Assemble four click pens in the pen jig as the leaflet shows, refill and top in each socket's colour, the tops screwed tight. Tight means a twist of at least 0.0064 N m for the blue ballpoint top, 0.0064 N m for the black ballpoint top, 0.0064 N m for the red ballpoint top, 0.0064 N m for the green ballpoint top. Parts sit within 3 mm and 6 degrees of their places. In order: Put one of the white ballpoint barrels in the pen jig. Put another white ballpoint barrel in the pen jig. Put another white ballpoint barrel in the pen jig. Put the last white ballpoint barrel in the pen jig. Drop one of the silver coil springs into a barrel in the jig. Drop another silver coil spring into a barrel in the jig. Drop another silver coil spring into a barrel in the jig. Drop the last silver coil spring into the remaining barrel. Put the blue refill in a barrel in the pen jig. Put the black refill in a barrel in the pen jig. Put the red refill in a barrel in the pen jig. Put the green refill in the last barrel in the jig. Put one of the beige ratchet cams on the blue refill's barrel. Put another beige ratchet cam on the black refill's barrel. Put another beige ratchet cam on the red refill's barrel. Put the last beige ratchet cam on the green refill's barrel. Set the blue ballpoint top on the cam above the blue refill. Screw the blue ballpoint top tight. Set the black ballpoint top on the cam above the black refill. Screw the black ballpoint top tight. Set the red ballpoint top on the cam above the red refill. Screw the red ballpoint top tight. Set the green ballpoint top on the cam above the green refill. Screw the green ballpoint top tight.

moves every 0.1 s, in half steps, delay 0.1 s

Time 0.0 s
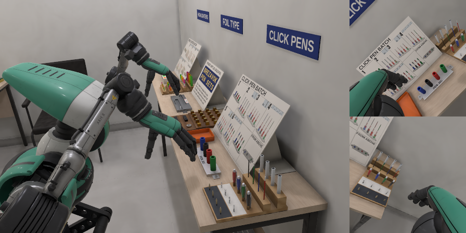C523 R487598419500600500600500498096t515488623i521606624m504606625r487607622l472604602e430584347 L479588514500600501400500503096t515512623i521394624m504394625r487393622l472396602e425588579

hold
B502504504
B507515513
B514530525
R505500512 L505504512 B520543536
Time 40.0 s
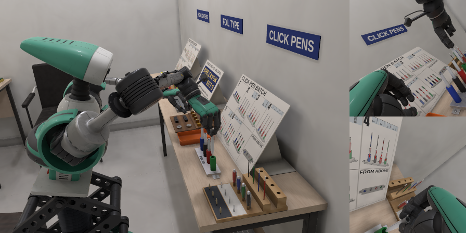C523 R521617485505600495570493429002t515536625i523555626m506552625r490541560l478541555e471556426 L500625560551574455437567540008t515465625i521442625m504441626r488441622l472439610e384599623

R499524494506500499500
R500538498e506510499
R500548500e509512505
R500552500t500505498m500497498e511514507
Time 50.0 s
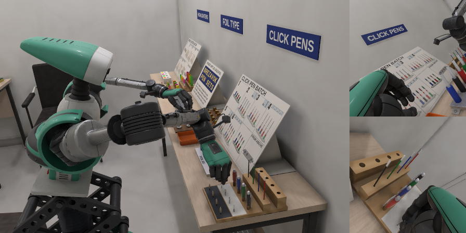C523 R525647456500600500547500412000t515539624i516555626m506544571r490541563l479540557e473571409 L500625560551574455437567540008t515465625i521442625m504441626r488441622l472439610e384598623

R500416502500496498500
R499404512498496500500e482464502
R495404528498496500500e486460517
R491422557498496500500e499462542
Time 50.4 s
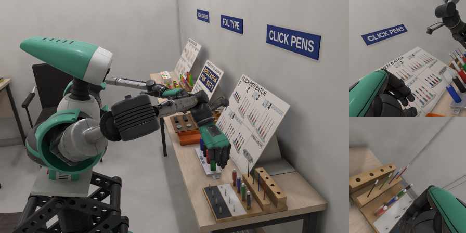C523 R525630457501600499549499413000t515539624i516555626m506544571r490541563l479540557e470566408 L500625559551574455437567540008t515465625i521442625m504441626r488441622l472439610e384598623

R488446583498496500500
R487472599498496500500
R484488605498496500500
R484498607498496500500e520492589
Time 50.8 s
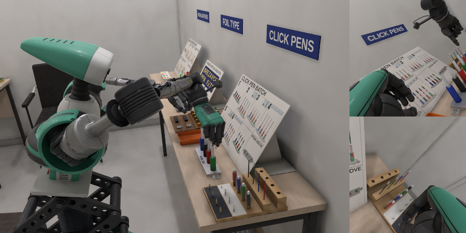C523 R522620474501600498551497414000t515539624i516555626m506544571r490541563l479540557e472559419 L500625560551574455437567540008t515465625i521442625m504441626r488441622l472439610e384599623

R484500607498496498500e515494592
R484500607500496500500e505488597
R484500605500496500500e494486600
R484498605500496498500e492494600
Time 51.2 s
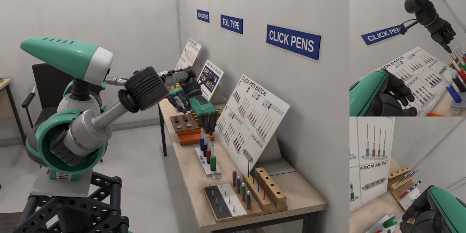C523 R519620498501600496554496416000t515539624i516555626m506544571r490541563l479540557e474557443 L500625560551574455437567540008t515465625i521442625m504441626r488441622l472439610e384598623

R484500605500496498500
R485500599500496498500e502530583
R486506585500496500500e508544569
R491514559e515550548
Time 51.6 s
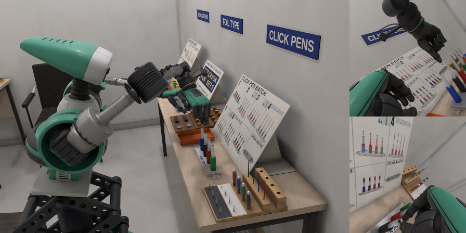C523 R516620516502600496555495417000t515539624i516555626m506544571r490541563l479540557e474560458 L500626560551574455437567540008t515465625i521442625m504441626r488441622l472439610e384598623

R496518534e513540524
R498516514500500498500e513532510
Re508518499
hold
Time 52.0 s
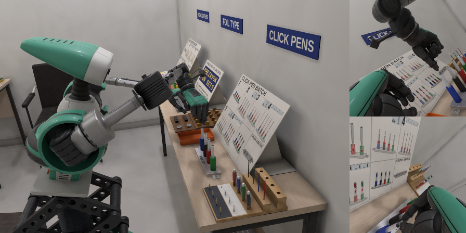C523 R515623523502600496556495417000t515539624i516555626m506544571r490541563l479540557e476568464 L500625560551574455437567540008t515465625i521442625m504441626r488441622l472439610e384599623

hold
hold
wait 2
R498502500
R496506500e506512499
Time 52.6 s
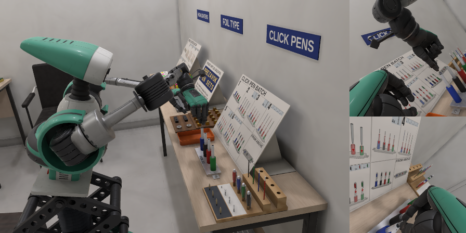C523 R515623523503600496556495417000t515539624i516555626m506544571r490541563l479540557e477569464 L500625560551574455437567540008t515465625i521442625m504441626r488441622l472439610e384598623

R496510500e510520497
R498512500e510522497
R500510500e510516499
R498512500e506516499
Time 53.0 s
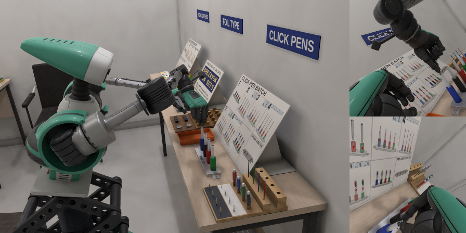C523 R514625523503600496556495417000t515539624i516555626m506544571r490541563l479540557e478572464 L500625560551574455437567540008t515465625i521442625m504441626r488441622l472439610e384599623

R500506500e504510498
hold
hold
hold
